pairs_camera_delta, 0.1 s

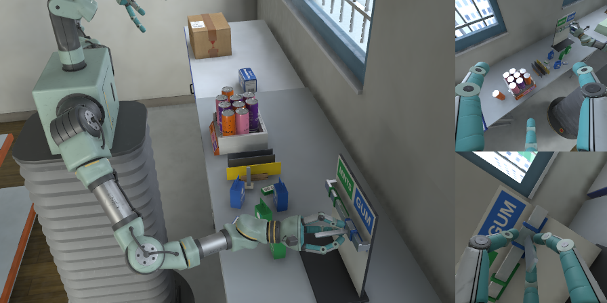R 286 213 1161, 98 -1 -20, 12 83 54, 23, tips 0 -32 147, 12 7 147, -12 7 147. L -276 -493 1597, 77 64 4, -17 25 -95, 142, tips 0 82 147, 71 -41 147, -71 -41 147. Base. Camera 1047, -4 -82 -57

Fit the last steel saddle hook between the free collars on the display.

R: position x=+0 y=+0 z=+0 grip=+1 thumb thumb_x=+0 thumb_y=-2 thumb_z=+0 index index_x=+0 index_y=+0 index_z=+0 middle middle_x=+0 middle_y=+0 middle_z=+0 | L: position x=+0 y=+0 z=+0 rotation rx=-0.1 ry=+0.0 rz=+0.0 | base forward=+0 left=+0 turn_left=+0.0
